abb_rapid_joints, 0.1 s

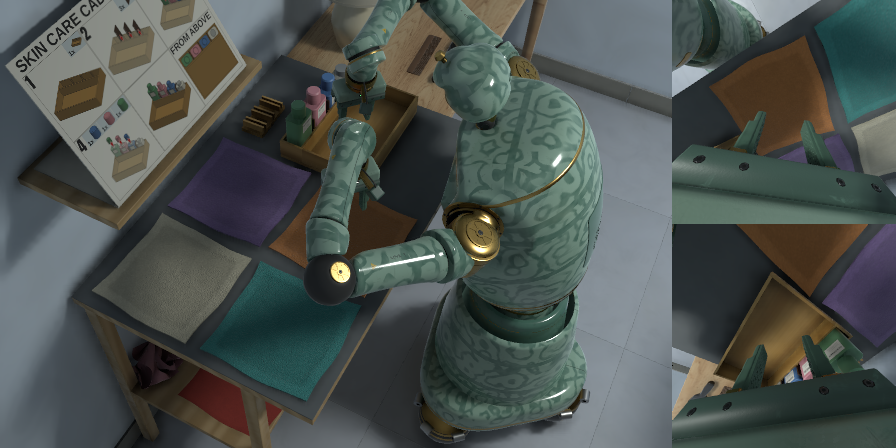R joints 141 24 -94 111 -105 114 -80, 471 -74 168, 10 -9 -99, 78 62 2, 50. L joints 132 48 -81 131 160 -122 77, 405 176 158, 0 0 -100, 78 63 0, 50. Torso joints 125. Base. Camera 114 1193 1481, 18 -58 -79, -95 -31 1
T_ROB_R: MoveAbsJ [140.9,23.8,-93.6,110.9,-104.9,114.1,-80.3], vmax, fine, tool0;
T_ROB_R: g_MoveTo 50.2;
T_ROB_L: MoveAbsJ [132.4,48.5,-81.3,130.7,159.7,-122.4,76.7], vmax, fine, tool0;
T_ROB_L: g_MoveTo 50.1;
Set_torso [125.0];
Set_base [0.0,0.0,0.0];

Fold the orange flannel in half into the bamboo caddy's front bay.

T_ROB_R: MoveAbsJ [139.2,21.6,-91.5,111.7,-104.3,114.2,-69.3], vmax, fine, tool0;
T_ROB_L: MoveAbsJ [129.1,48.8,-78.1,131.3,160.4,-125.2,71.3], vmax, fine, tool0;
Set_torso [123.5];
Set_base [0.0,-0.1,0.0];
